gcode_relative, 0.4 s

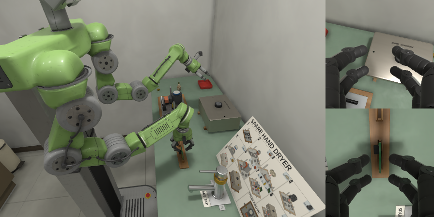R 411 -4 109, -1 17 -98, 100 1 0, 28, tips 19 -22 146, 18 22 147, -18 22 146, -18 -22 146. L 622 371 321, 69 15 -71, 21 -98 0, 36, tips 19 26 147, 18 -26 147, -18 -26 146, -18 26 147. Base. Camera 313 -630 807, 2 82 -58, 99 -8 -8

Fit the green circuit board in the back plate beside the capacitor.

T1 G91 G1 X0.2 Y7.6 Z-20.6 A-8.4 B0.1 C0.1 S28.2
T2 G91 G1 X0.1 Y0.4 Z-0.2 A0.0 B0.0 C0.0 S35.7
